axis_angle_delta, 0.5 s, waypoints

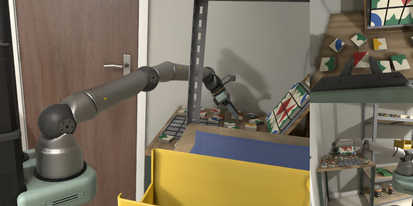R 860 -19 37, 42 -49 -76, -76 -65 -1, 47. Base. Camera -231 -885 443, 56 78 -27, 82 -58 3

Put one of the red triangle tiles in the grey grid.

position: -9.0 1.0 1.9; rotation: 0.00 0.01 -1.00 29.4; gripper: 3.7
base: 0.0 0.0 0.0
